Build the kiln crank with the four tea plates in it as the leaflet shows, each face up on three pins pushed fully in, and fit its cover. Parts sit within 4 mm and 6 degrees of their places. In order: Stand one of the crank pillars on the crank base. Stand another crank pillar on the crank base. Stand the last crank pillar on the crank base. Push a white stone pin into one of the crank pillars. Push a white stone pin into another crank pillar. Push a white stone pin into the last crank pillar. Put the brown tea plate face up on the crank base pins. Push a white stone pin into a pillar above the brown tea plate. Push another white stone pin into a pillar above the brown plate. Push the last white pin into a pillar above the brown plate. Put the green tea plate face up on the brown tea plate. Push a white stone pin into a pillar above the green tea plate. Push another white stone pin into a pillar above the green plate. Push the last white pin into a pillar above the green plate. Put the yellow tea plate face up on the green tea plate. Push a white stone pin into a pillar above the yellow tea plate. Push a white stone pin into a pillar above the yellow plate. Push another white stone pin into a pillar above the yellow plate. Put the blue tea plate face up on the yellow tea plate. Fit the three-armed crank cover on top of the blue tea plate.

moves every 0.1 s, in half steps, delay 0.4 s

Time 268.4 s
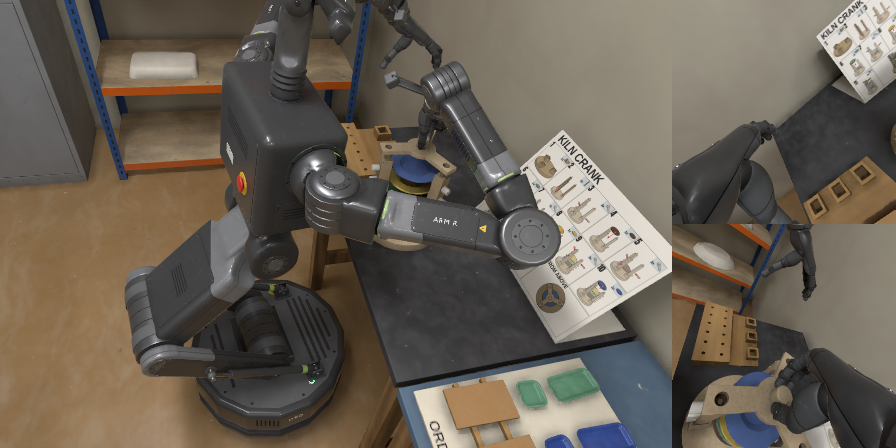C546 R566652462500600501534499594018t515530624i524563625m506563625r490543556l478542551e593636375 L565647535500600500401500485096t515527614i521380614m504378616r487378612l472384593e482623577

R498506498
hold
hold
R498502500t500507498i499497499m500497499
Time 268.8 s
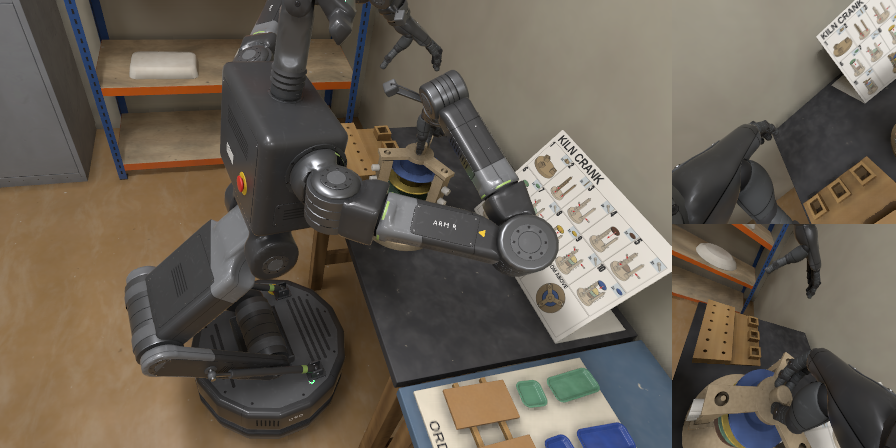C546 R566656462500600501533499594018t515530624i524563625m506563625r490543556l478542551e592638374 L565647535500600500401500485096t515527614i521380614m504378616r487378612l472384593e482623577

Rt501500500i500499500m500499500
R498502498t500499500i500501500m500501500
R498500498t500499500i500502500m500502500
R498490498t500498500i500503500m500503500
R498476498t500498500i500503500m500503500
R507460495500504500500t500493500i500507500m500507500r500500503l500498503
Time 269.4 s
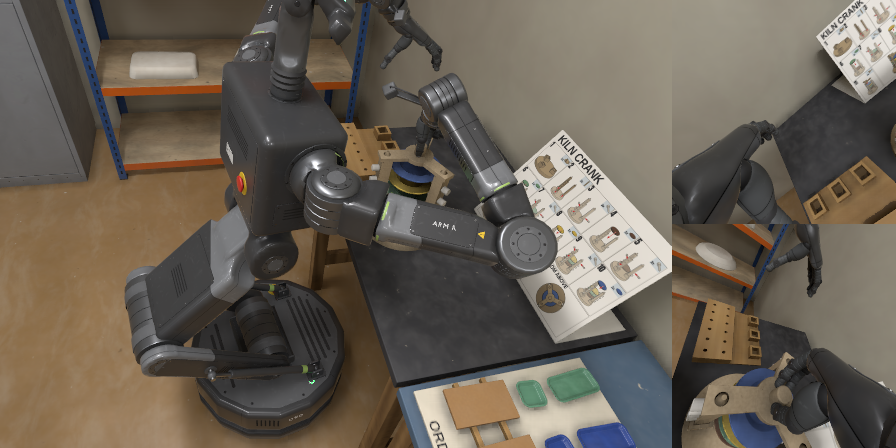C546 R566657462500600502533498594019t515529624i524563625m506564625r490543556l478542551e592639373 L565647535500600500401500485096t515527614i521380614m504378616r487378612l472384593e482623577

R520452489500510500500r500499504l500499503
R546456476500518500500i500505500r500498507l501498506
R574466464500530500500l500499504
R600484452498540500500m501501500r500501503l500500503
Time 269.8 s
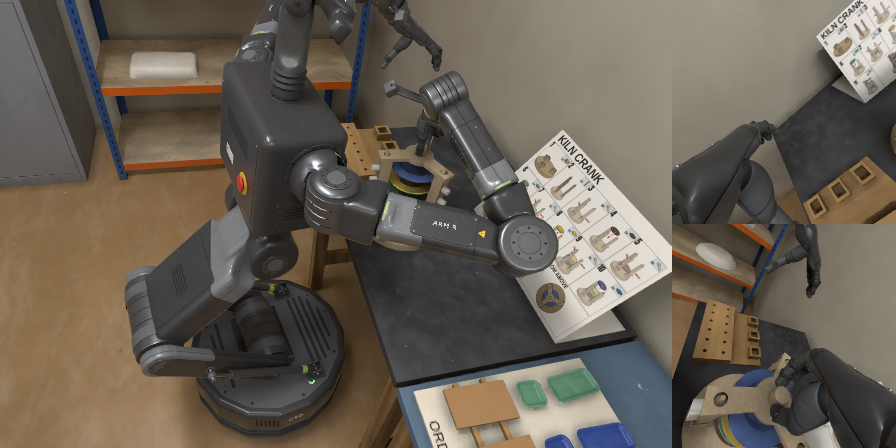C546 R566655462500600502533498594025t515527624i524566625m506567625r490543556l478542551e592638374 L565647535500600500401500485096t515527614i521380614m504378616r487378612l472384593e482623577

R617500444498546500500r500500502l500500502
R613506445500546500500r500500502
R598506451500540500500
R570504466498530500500r500499501l501500501
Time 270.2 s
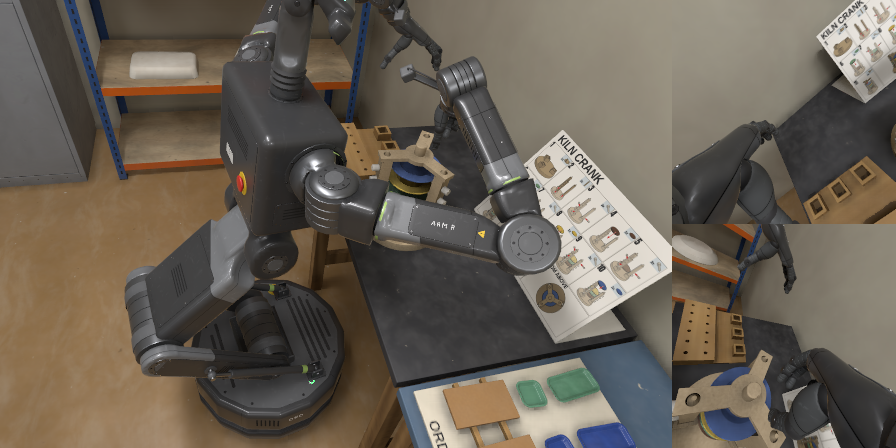C546 R576646457500600501546499589037t515521624i524573625m506573625r490541563l478540556e591634369 L565647535500600500401500485096t515527614i521380614m504378616r487378612l472384593e482623577

R541502480498518500500r500499501
R517500492
R502498498500502498500l500499501
hold
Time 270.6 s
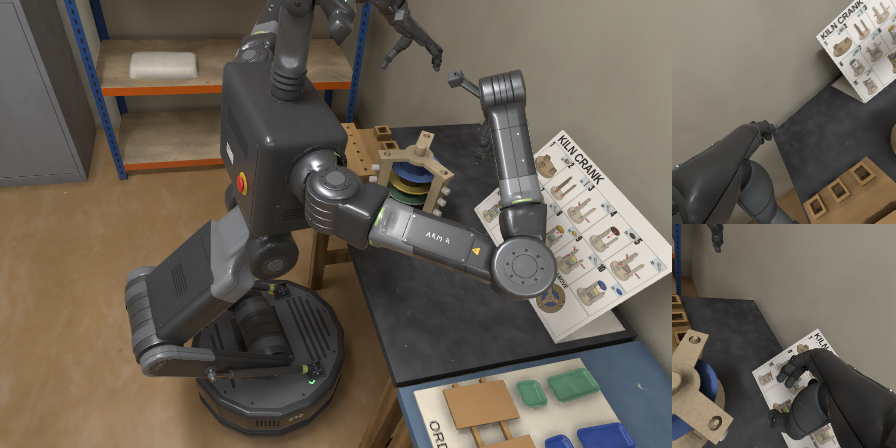C546 R600647446500600501572500569037t515521624i524573625m507573625r490541565l478540558e587637359 L565647534500600500401500485096t515527614i521380614m504378616r487378612l472384593e482623577

hold
hold
hold
hold
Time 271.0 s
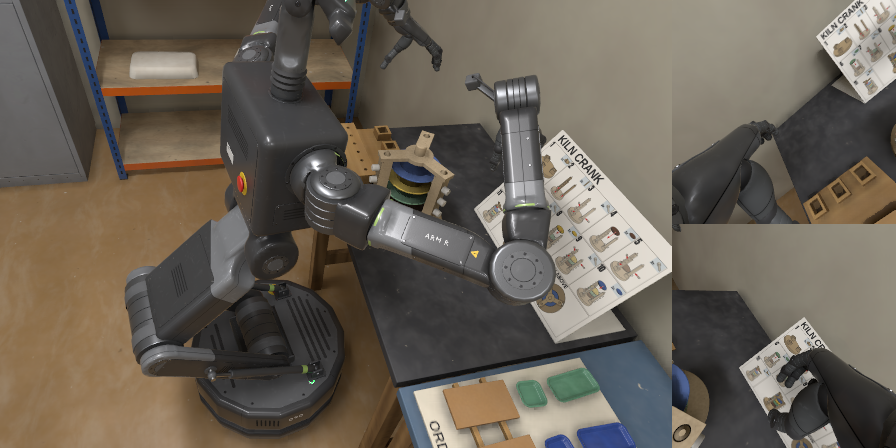C546 R606647443499600500578500563037t515521624i524573625m507573625r490540566l479539559e586637358 L565647535500600500401500485096t515527614i521380614m504378616r487378612l472384593e482623577

hold
hold
hold
hold
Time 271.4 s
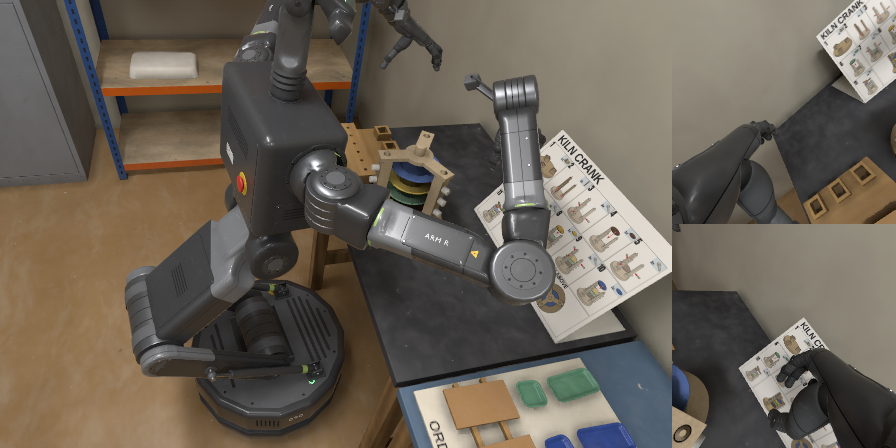C546 R606647443500600500578500563037t515521624i524573625m507573625r490540566l479539560e586637358 L565647535500600500401500485096t515527614i521380614m504378616r487378612l472384593e482623577

hold
hold
hold
hold
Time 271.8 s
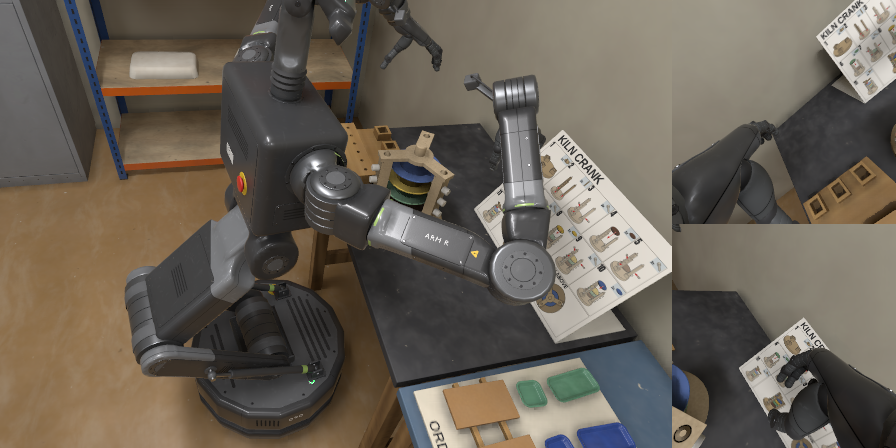C546 R606647443500600500578500563037t515521624i524573625m507573625r490540566l479539560e586637358 L565647535500600500401500485096t515527614i521380614m504378616r487378612l472384593e482623577

done
